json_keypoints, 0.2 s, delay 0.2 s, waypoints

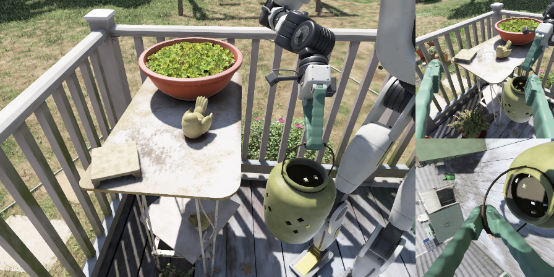R 364 -100 992, 59 56 -58, -42 -40 -82, 0. L 517 122 1155, -2 -97 -24, -97 8 -24, 124. Camera 819 101 1386, -48 -59 -64, -77 64 -2
{"right": {"points": [293.2, -167.1, 1060.9, 368.6, -95.7, 999.9, 360.2, -103.7, 983.5]}, "left": {"points": [519.5, 238.8, 1183.7, 447.0, 128.1, 1138.2, 586.4, 116.4, 1172.4]}}

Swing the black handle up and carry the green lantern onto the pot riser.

{"right": {"points": [355.2, -153.7, 1126.4, 430.5, -78.6, 1069.9, 422.9, -86.3, 1053.1]}, "left": {"points": [519.0, 238.9, 1184.2, 446.7, 128.2, 1138.3, 586.0, 116.5, 1172.8]}}
